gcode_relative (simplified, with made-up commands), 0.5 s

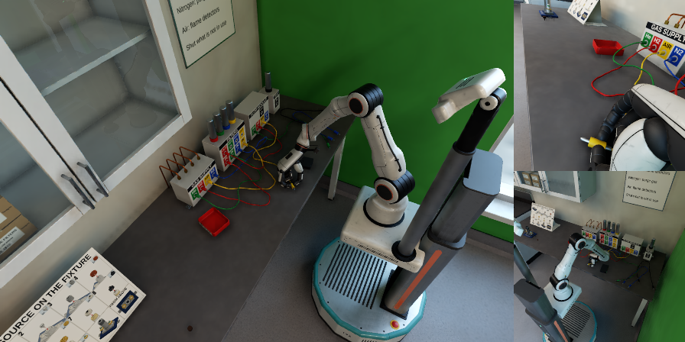R 501 5 837, -30 27 -92, 68 73 -1, 0, tips 25 52 153, 26 79 155, 9 62 93, -14 58 83, -30 58 75. Base. Camera 70 903 2049, 39 -55 -73, -86 -51 -7

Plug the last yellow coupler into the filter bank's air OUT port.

G91 G1 X-0.1 Y-0.5 Z14.7
M100 (thumb) 1.0 5.9 -5.0
M100 (index) 0.9 -5.0 -5.0
M100 (middle) 0.0 2.3 -3.0
M100 (ring) -0.8 2.2 -2.7
M100 (little) -0.6 1.1 -2.8
